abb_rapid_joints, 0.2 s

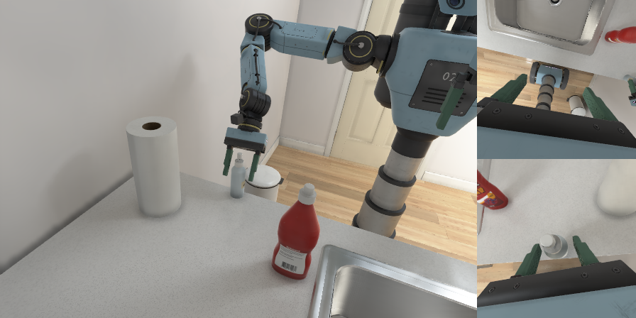R joints 26 97 -56 118 53 -27 41, 402 -459 72, 61 7 -79, 11 -99 -1, 62. L joints 112 10 -88 83 111 -98 75, 422 -11 328, 0 0 -100, 0 -100 0, 110. Torso joints 376. Camera 982 -241 506, -79 -30 -53, -39 92 6
T_ROB_R: MoveAbsJ [26.1,96.6,-55.9,118.4,53.3,-27.2,41.0], vmax, fine, tool0;
T_ROB_R: g_MoveTo 62.3;
T_ROB_L: MoveAbsJ [111.9,9.9,-88.3,83.2,110.9,-97.7,75.0], vmax, fine, tool0;
T_ROB_L: g_MoveTo 110.0;
Set_torso [375.9];

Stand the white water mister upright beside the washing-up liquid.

T_ROB_R: MoveAbsJ [26.0,95.9,-55.9,117.9,52.9,-27.4,41.0], vmax, fine, tool0;
